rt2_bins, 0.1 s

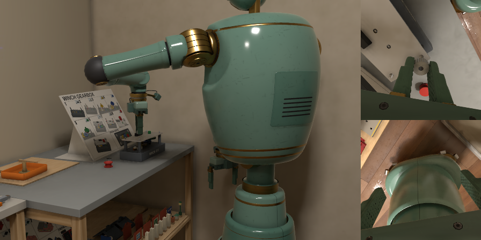R 282 -39 683, 0 0 -100, 0 -100 0, 110. L 394 295 926, 0 0 -100, -98 17 0, 21. Base. Camera -1004 871 1202, 87 -47 -15, -48 -88 0

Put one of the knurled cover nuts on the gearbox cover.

0 128 128 128 128 128 128 0 128 128 125 128 128 130 255 128 128 128
